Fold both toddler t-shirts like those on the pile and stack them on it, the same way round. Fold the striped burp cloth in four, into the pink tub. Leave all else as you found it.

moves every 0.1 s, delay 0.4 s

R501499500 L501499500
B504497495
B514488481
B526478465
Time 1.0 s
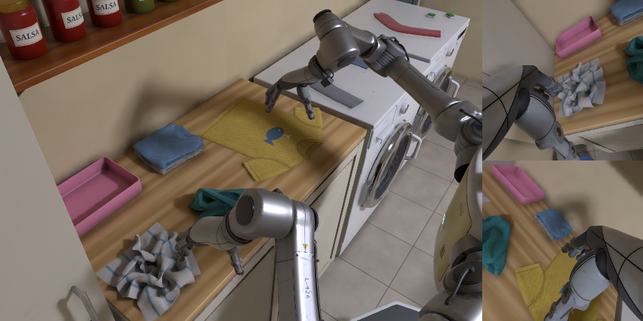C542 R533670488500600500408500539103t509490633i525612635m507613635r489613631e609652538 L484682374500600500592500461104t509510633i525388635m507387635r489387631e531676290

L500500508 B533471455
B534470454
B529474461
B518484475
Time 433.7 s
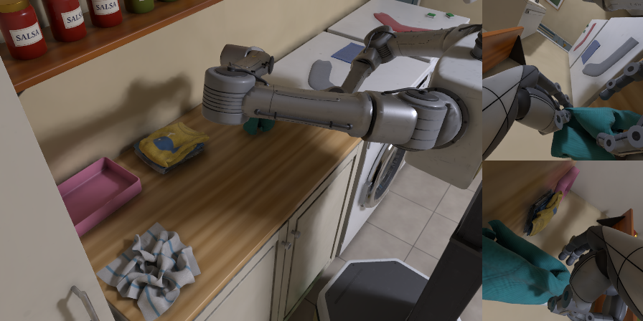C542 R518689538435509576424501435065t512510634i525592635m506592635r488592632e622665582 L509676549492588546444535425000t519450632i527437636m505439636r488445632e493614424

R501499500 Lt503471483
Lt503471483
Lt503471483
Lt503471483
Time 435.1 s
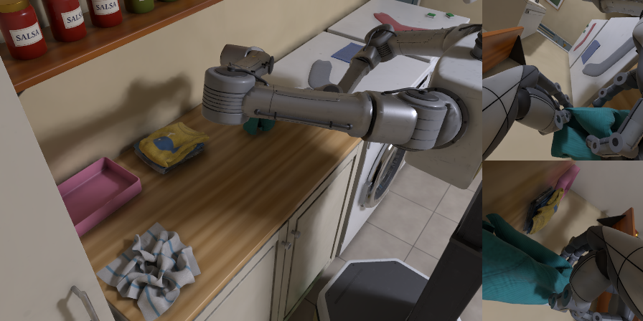C542 R515689541434508575425500434053t513516634i525585635m506587635r489586632e623664583 L509676549492588546444535425000t519450632i527437636m505439636r488445632e493614424

Rt501519495i499488498m500491499r500495500 Lt503471483
R501499500t499508499m500493500r500493500 Lt503471483
Rt498498502i500498501r500493500 Lt503471483
Rt498494503i501500502m500498501r500493500 Lt503471483
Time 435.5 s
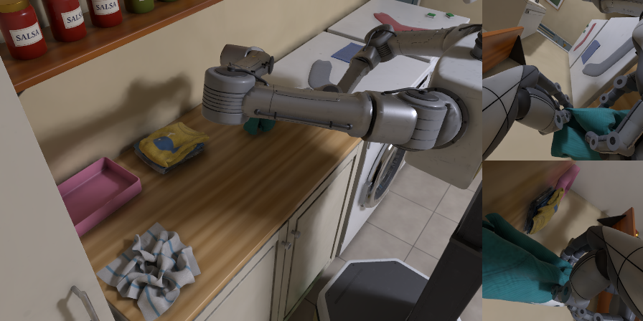C542 R514689541434508575425500434029t516533632i524575634m506581634r489580632e623664583 L509676549492588546444535425000t519450632i527437636m505439636r488445632e493614424

Rt498494502 Lt503471483
Rt498494502i500502501r500499500 Lt503471483
Rt498491503i500503501m500501501r500502500 Lt503471483
Rm500500501 Lt503471483
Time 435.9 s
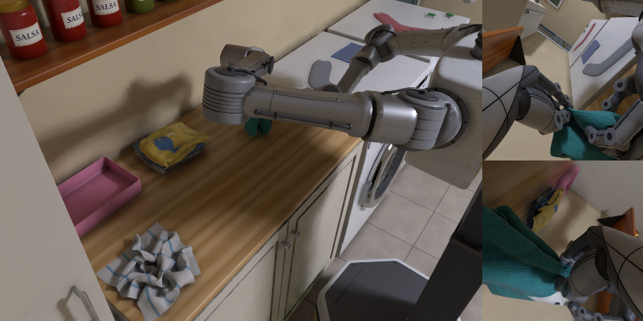C542 R514689542434508575425500434011t517542630i524567633m506572634r489572632e623664583 L509676549492588546444535425000t519450632i527437636m505439636r488445632e493614424

Rt499497501i501501500r500499500 Lt503471483
Rt500501500i500498500m500496500 Lt503471483
Rt501509498i500496499m500498499r500495500 Lt503471483
Rt502517495i499492498m500497498 Lt503471483
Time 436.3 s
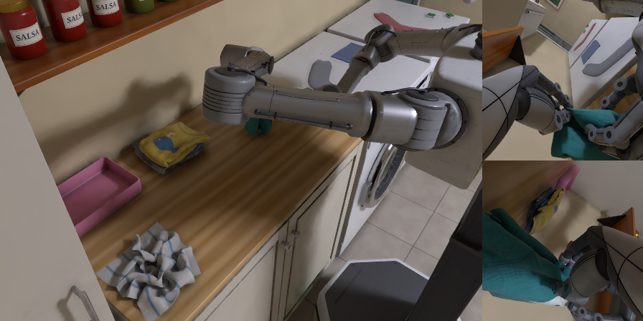C542 R514689542434508575425500434022t516533634i524570635m506572635r489571632e623664583 L509676549492588546444535425000t519450632i527437636m505439636r488445632e493614424

Rt502522493i499489497m500495498 Lt503471483
Rt502523491i499488496m500494498 Lt503471483
Rt502522490i499487495m500493498r500499500 Lt503471483
Rt502524488i498485494m500493498r500498500 Lt503471483
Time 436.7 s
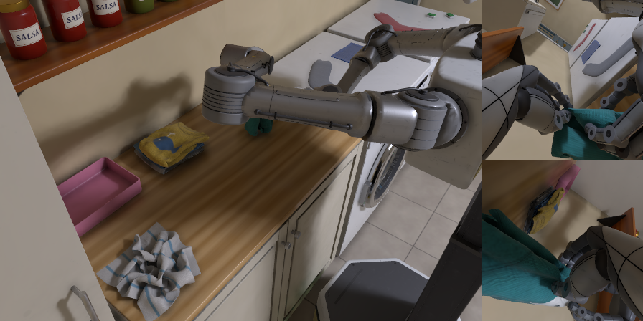C542 R514689542434508575425500434016t516536633i525567635m506569635r489567632e623664583 L509676549492588546444535425000t519450632i527437636m505439636r488445632e493614424

Rt502525487i497484494m500493498r500497500 Lt503471483
Rt503527486i497483493m500492497 Lt503471483
Rt503527486i498482493r500498500 Lt503471483
Rt503528485i498481492m499492497r500498500 Lt503471483
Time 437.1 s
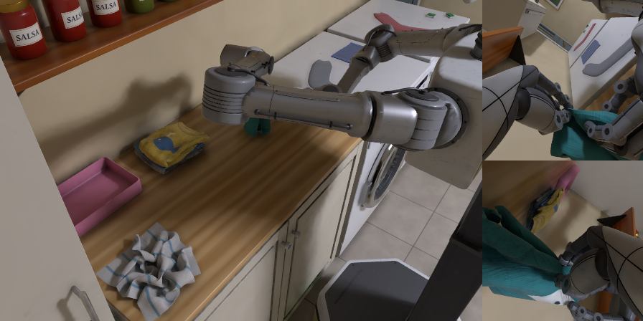C542 R514689542434508575425500434002t518546631i525563634m506565633r489565632e623664583 L509676549492588546444535425000t519450632i527437636m505439636r488445632e493614424

Rt503528485 Lt503471483
Rt503528485i498480492 Lt503471483
Rt503528485m500492497 Lt503471483
Rt503528485r500499500 Lt503471483
